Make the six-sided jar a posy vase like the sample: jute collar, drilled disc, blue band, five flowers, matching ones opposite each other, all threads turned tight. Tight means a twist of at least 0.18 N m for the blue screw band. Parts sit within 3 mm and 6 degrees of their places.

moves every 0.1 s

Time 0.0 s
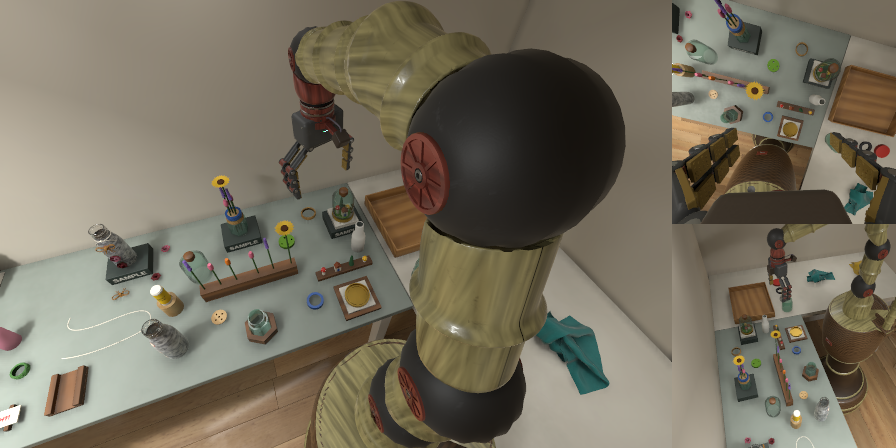C552 R494628377501600500580500560132e528531281

R501499499500500500460
R499496505500500500460
R497491514500500501460
R493499528
R491515539
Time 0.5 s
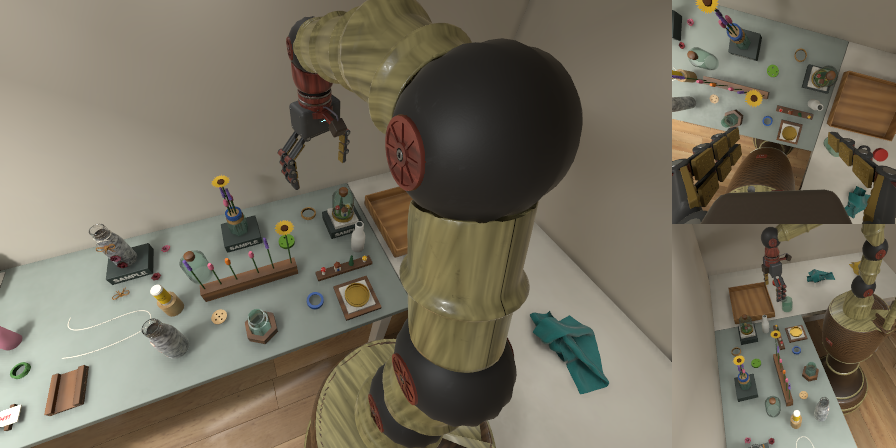C552 R491627385500600500580500560125e526532287

R490531544500500500460
R490538542501500500460
R491541538501500500463
R491543535
R491544534
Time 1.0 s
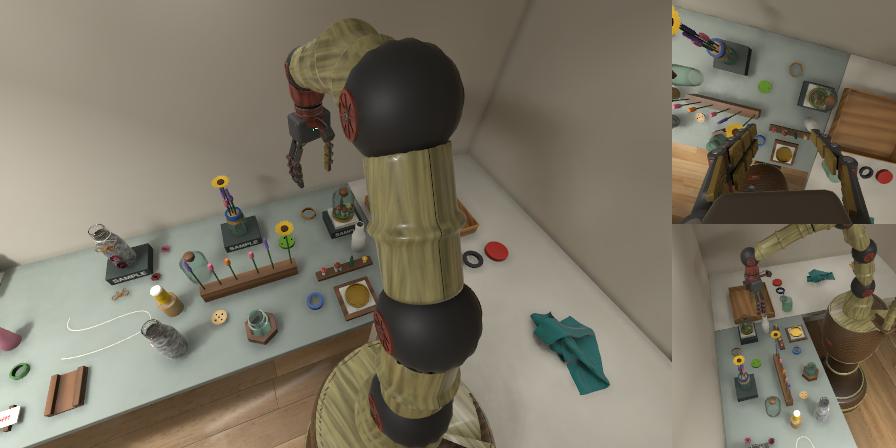C552 R486648405500600499580501560080e518541310

R491546534
R491546533
R492547532
R492547531
R492548530
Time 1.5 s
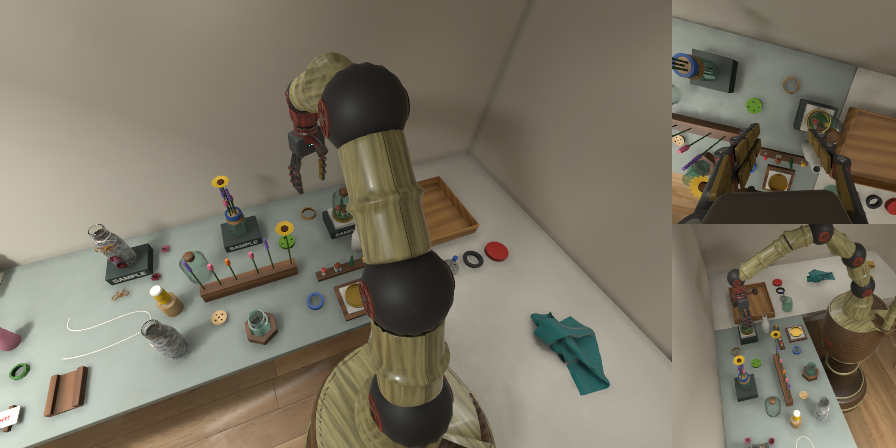C552 R481673422500600499580501560076e512555331

R492549530
R492549529
R492550527
R493550525
R494551523
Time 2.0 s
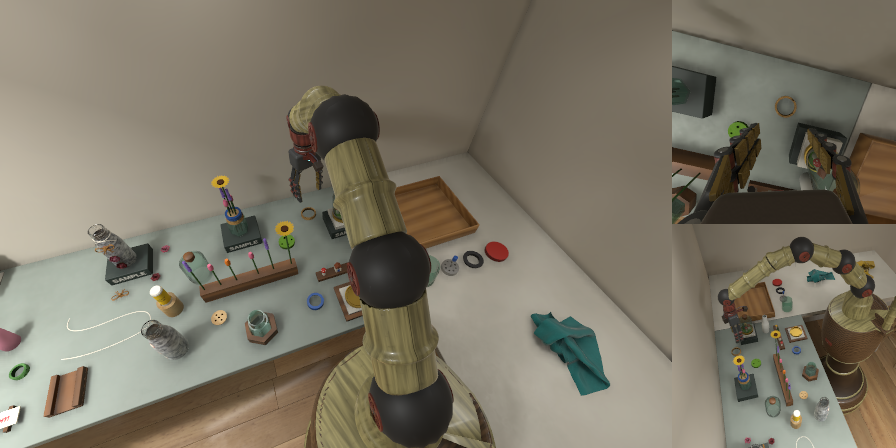C552 R477699437500600499580501560076e506575349

R495552519
R496547513
R498538506
R499524502
R500515499
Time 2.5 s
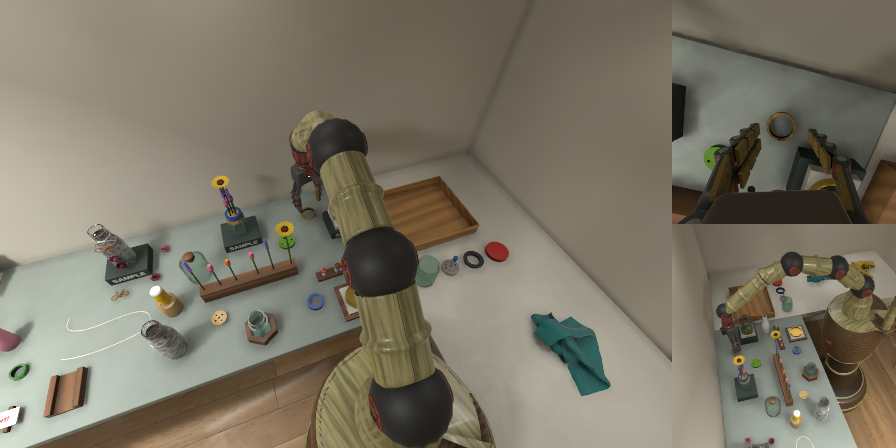C553 R476720442500600499580501560076e504591358

R500507499
R500504498
hold
hold
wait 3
R500497498
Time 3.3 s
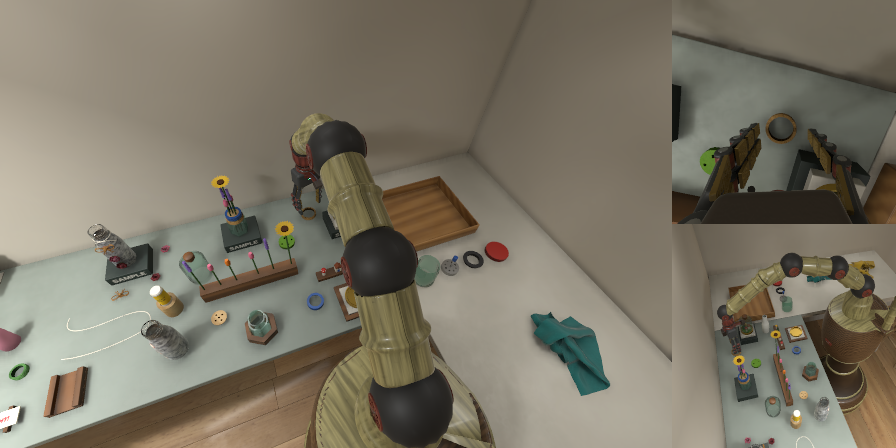C552 R476722442500600500580500560076e503593359

R500496497
hold
hold
hold
R498509497
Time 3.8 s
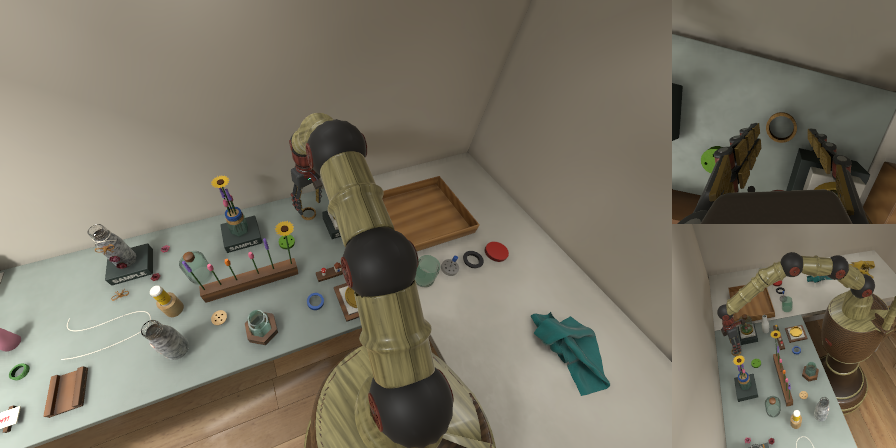C552 R476721441500600500580500560076e503592358

R497519495
R497525494
R498519498501500500500
R500511498
hold
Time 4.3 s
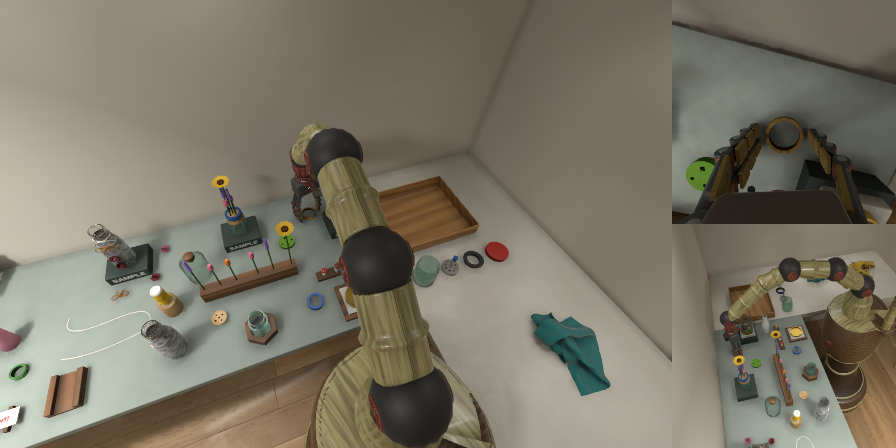C552 R475731440500600500580500560076e502598360

hold
R500497498500500500481
hold
hold
hold
hold
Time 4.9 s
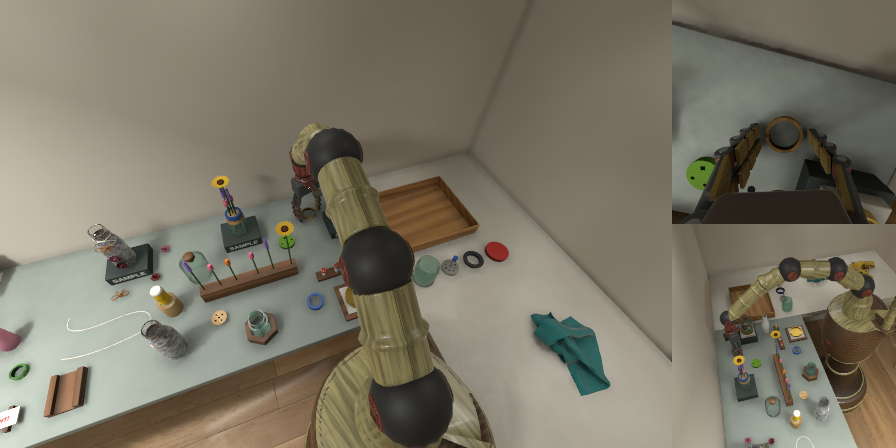C552 R475731440500600500580500560074e502598360

hold
hold
hold
hold
hold
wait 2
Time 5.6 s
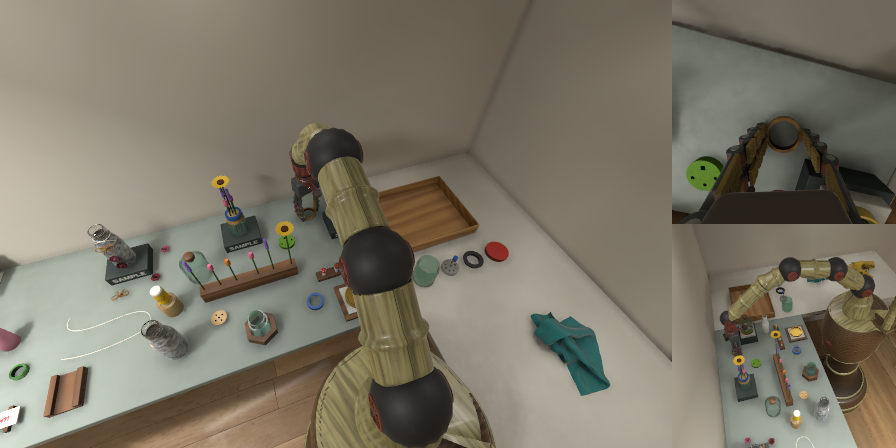C552 R475731440500600500580500560057e502598360

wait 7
R499486498
R496472497
R488459493
R479456486
R470457481
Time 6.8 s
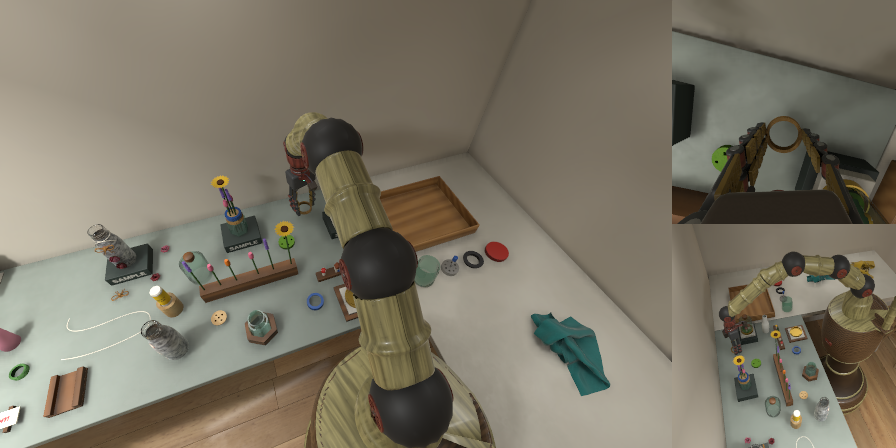C552 R470718437500600500580500560057e501588355

R466460477
R465465471
R465467468
R466469465
R468471462
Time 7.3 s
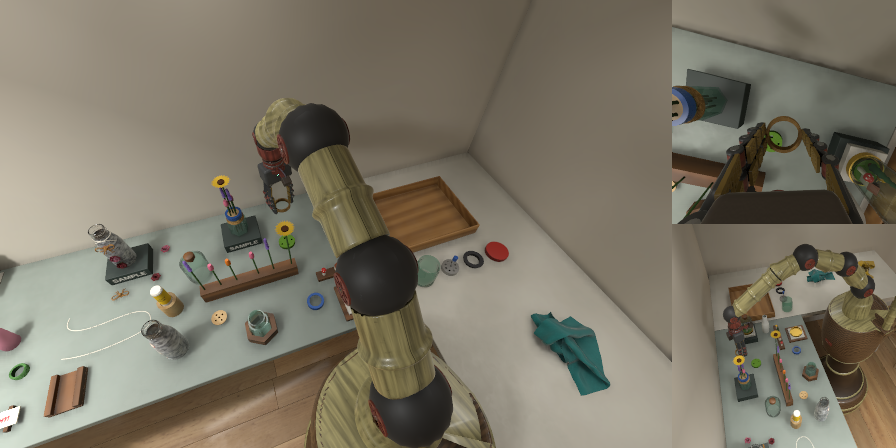C552 R453700423500600501580499560057e494575343

R470473460
R472475457
R475476455
R478478453
R481479451
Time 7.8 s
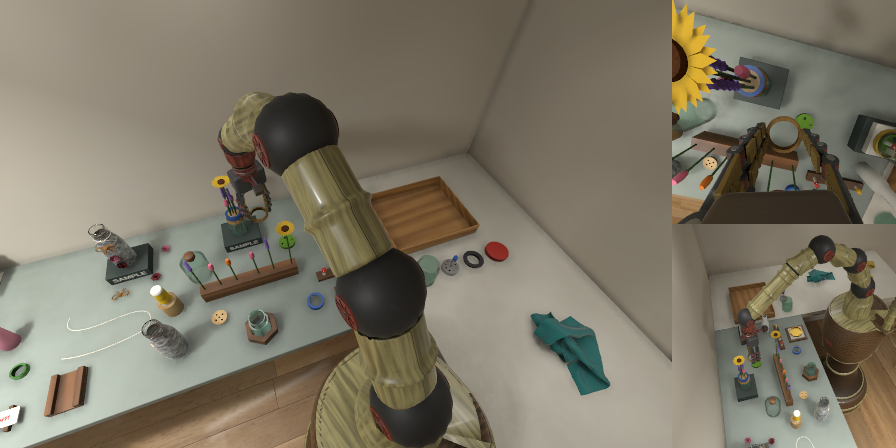C552 R439688402500600501580499560057e491562327

R485481449
R489483447
R492486446
R495489446
R499492445
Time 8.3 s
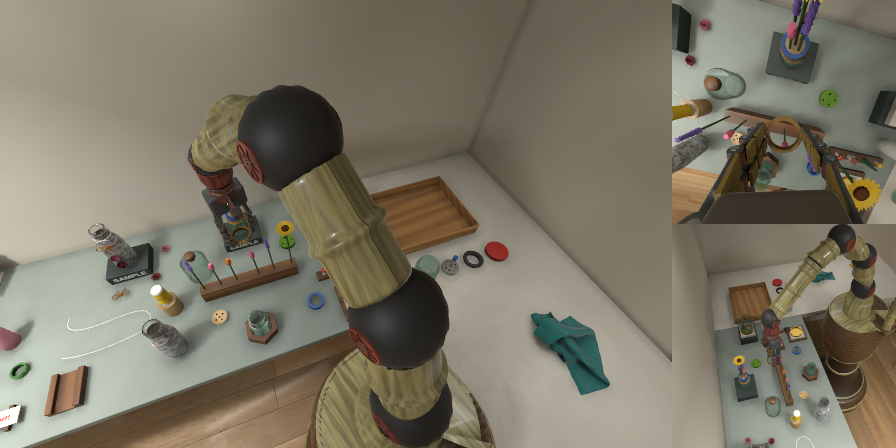C552 R433680375500600501580499560057e493551310

R504495445
R508498445
R512504445
R516509447
R519515450
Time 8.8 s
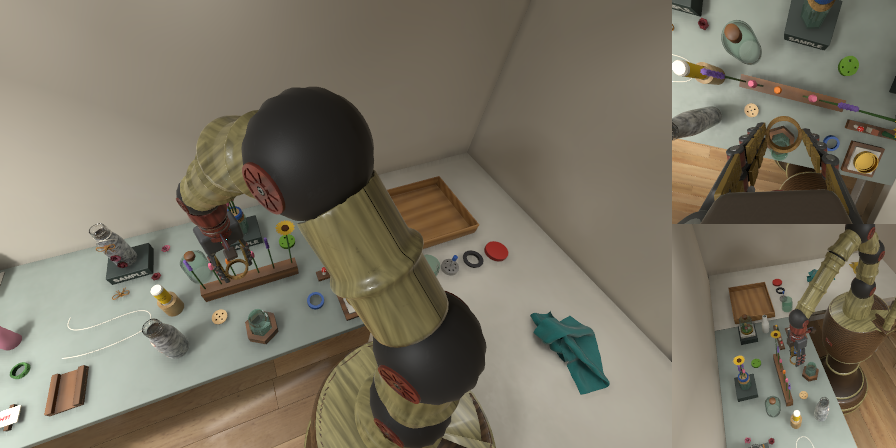C552 R437681347500600501580499560057e499544295

R521521454
R521529461
R519533470
R514532481e487508507
R508525491e485508510
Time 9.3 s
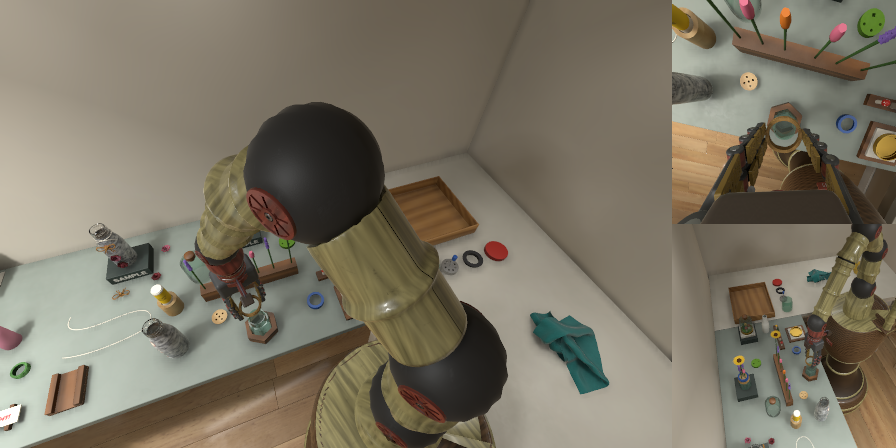C552 R446696329500600500580500560057e499545292

R503516497
R502510499
R502504500
R502501500
hold
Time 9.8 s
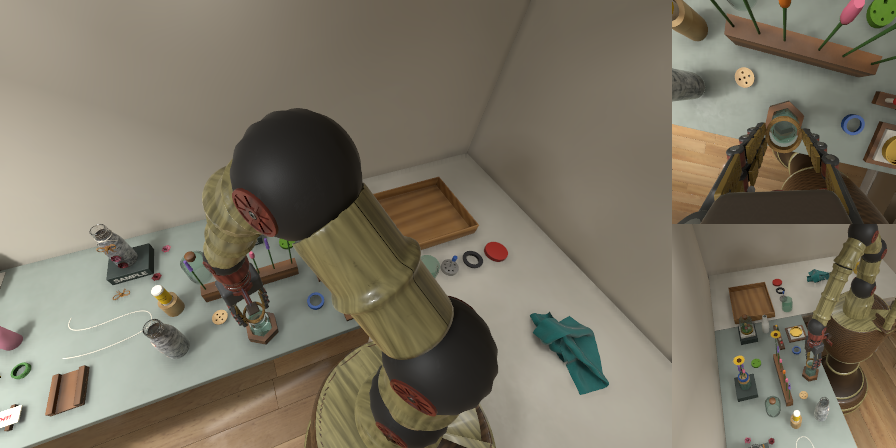C552 R447703328500600500580500560057e496547294

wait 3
R502499500
hold
R502499501
hold
R502498500
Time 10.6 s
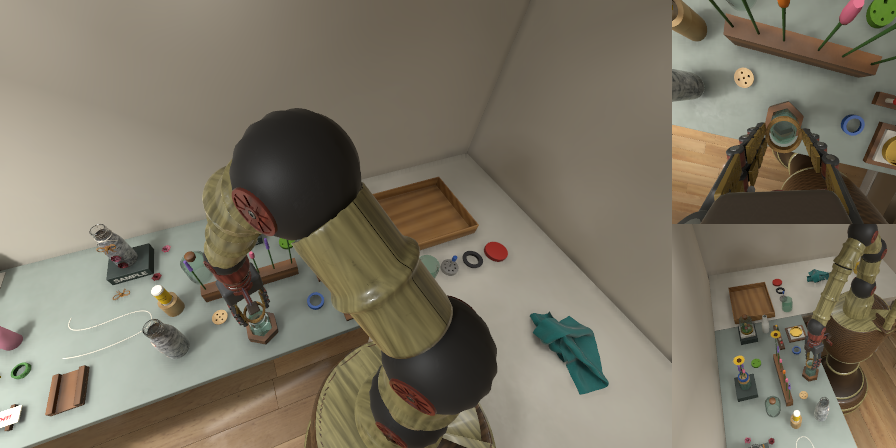C552 R447703329500600500580500560057e496547294

hold
hold
hold
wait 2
R500503501494500496500
R500506502489500492500
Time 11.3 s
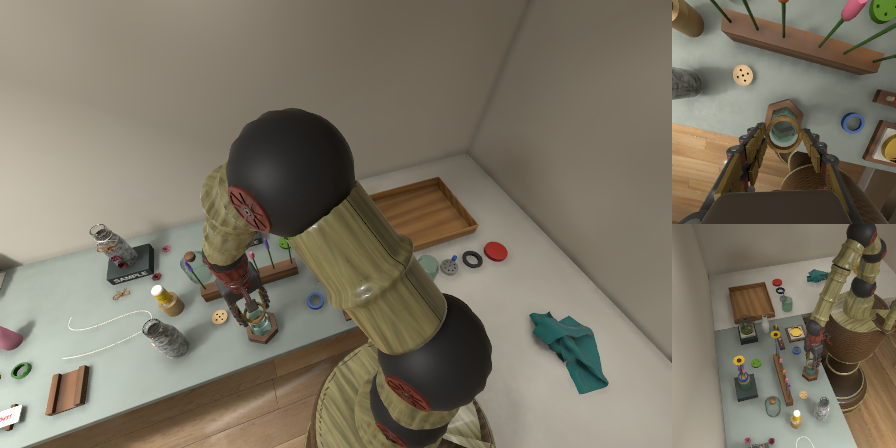C552 R447704329504600495580500560057e494548296

R498508503488500492500
R499507501491500494500
R502505498495500497500
R504503497
R504501497
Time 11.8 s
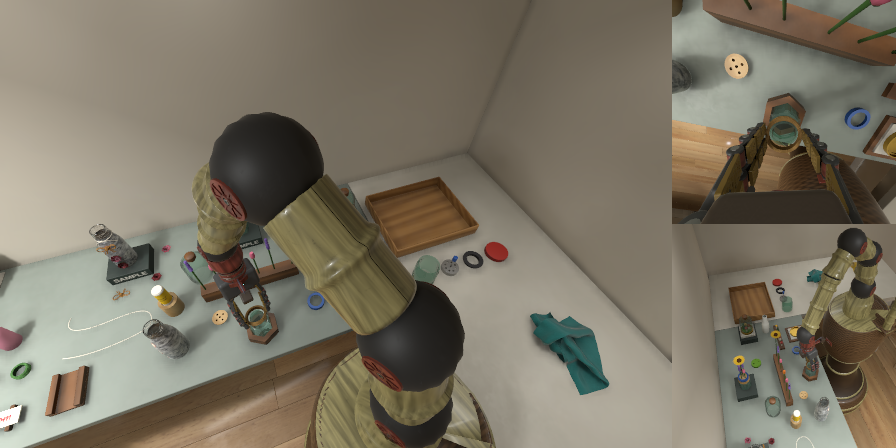C552 R447708329512598484580500560057e488554302

R504500497502500502500
R503501497507500505500
R504502497511500508500
R503504497511500508500
R503507498509500507500
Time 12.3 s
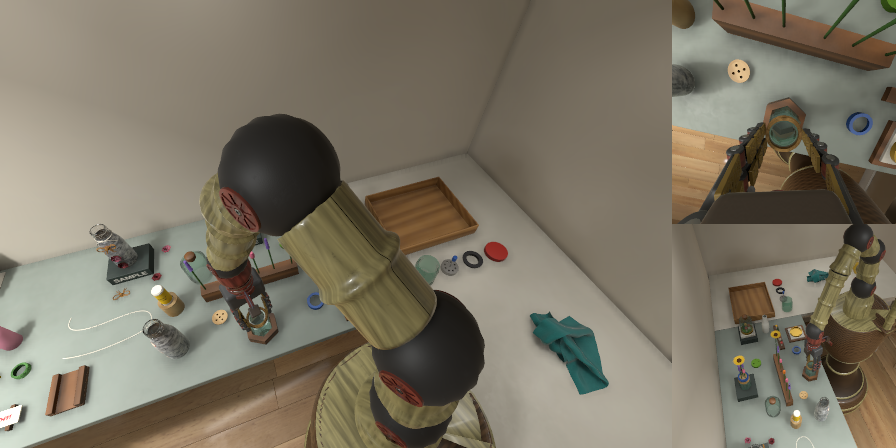C552 R448709328501600498580500560057e491551298

R501512500505500504500
R501514501502500501511
R500510501
hold
hold
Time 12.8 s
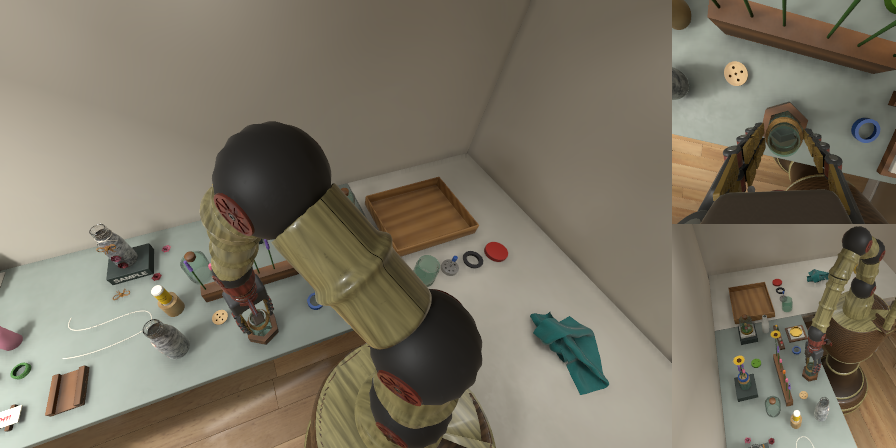C552 R448715327499600501580500560066e490553298

hold
hold
hold
hold
R502486500
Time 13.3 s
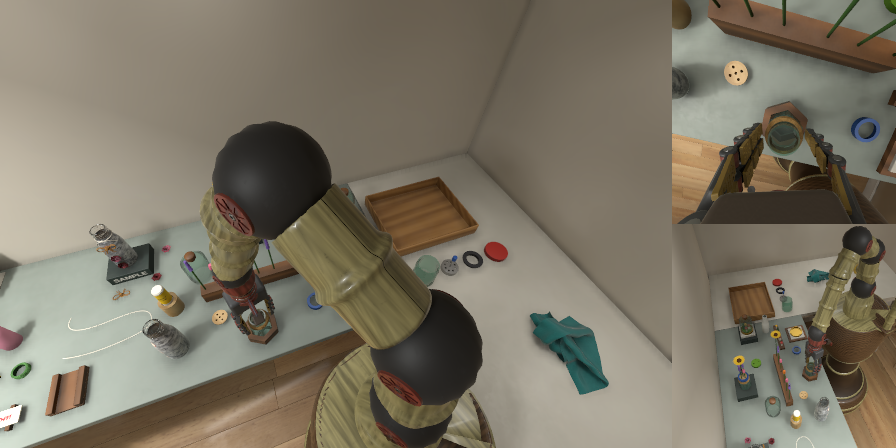C552 R448714327500600501580500560068e490553298

R500473500500500499497
R488464503
R474467507
R460480512499500500500
R452497514
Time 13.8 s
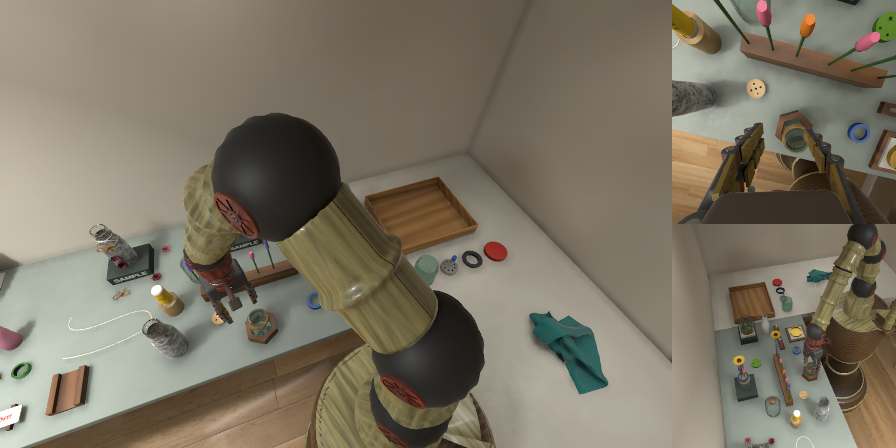C552 R435701331500600500580500560065e491549295

R450512514
R453520513
R462529510
R470534508
R483532505
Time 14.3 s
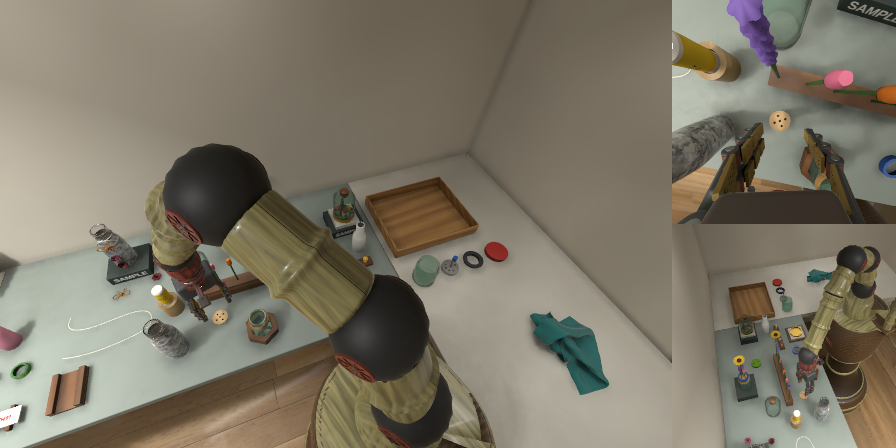C552 R415715336501600500580499560065e474562302

R493526503
R500516501
R502509500
R501504499
R501502499
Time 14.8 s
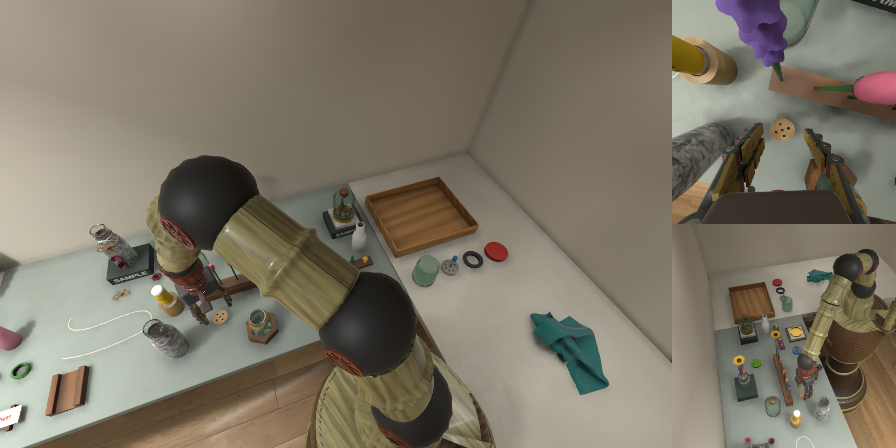C552 R414722337500600500580500560065e468568305

hold
hold
hold
R501508498
R501518496
R501522496
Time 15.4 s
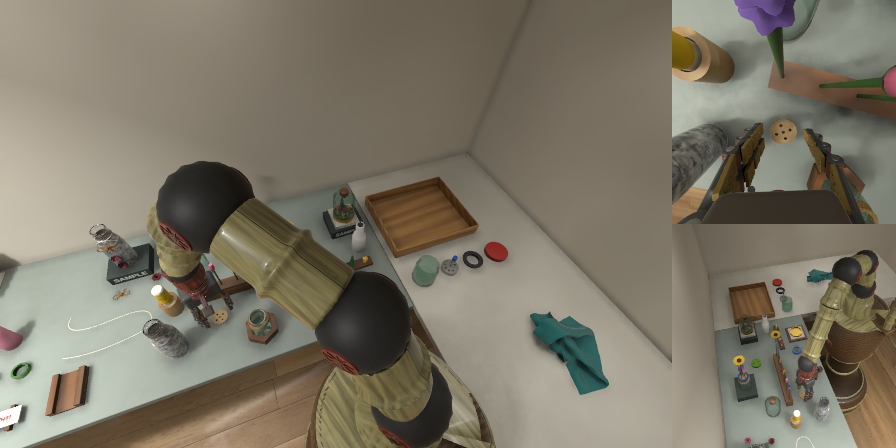C552 R414728336500600500580500560065e466571306

R500518498
R501510499
hold
hold
R502498500500500500477
